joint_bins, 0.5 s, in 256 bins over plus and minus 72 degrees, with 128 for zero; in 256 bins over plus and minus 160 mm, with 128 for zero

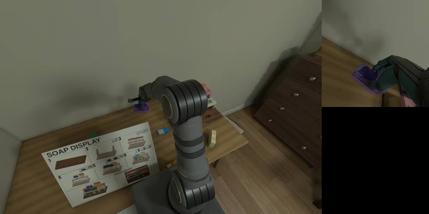R joints 6 22 6 109 -10 14 25, 552 11 153, 0 16 -99, 97 -24 -4, 20, tips 13 21 105, 20 53 105, 5 53 105. Torso joints 584. Base. Camera 12 126 735, 61 -28 -74, -41 -91 0

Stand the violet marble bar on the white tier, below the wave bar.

197 121 168 131 167 141 54 15 128 128 128 128 128 128 128 128 128 128 128 128 128
